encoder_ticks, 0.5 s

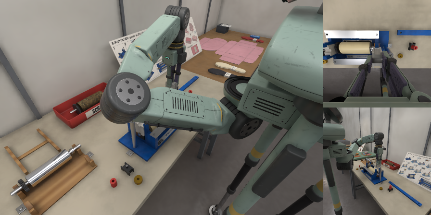R joints -57 108 57 128 55 102 -80, 520 -71 1003, 1 0 -100, -1 -100 0, 24. Torso joints 605. Base. Camera 195 463 1385, 44 -62 -65, -81 -59 3
1396,3278,2697,3510,2675,3212,1138,24,605,0,0,2048

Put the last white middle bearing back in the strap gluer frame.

1392,3268,2712,3527,2686,3201,1135,16,605,0,0,2048
